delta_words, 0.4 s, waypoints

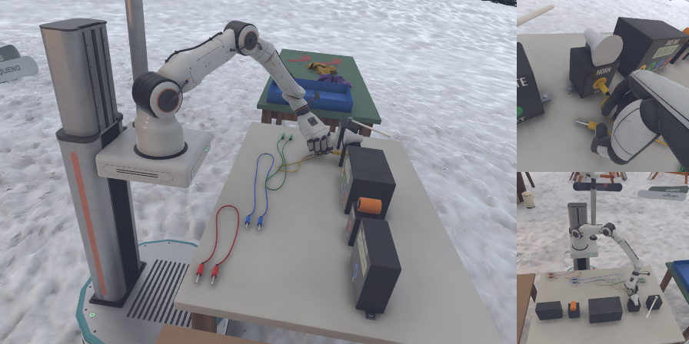R 345 693 1393, 27 95 17, 50 2 -87, 6, tips 24 48 154, 25 89 157, 9 61 105, -14 57 93, -31 55 84. Base. Camera 716, 4 51 86, 100 -8 0

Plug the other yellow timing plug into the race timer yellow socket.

R left 1 down 16 away 3 tipnear 1 tipright 1 close 1t501500500i500497499m500500500r500500500l500500500
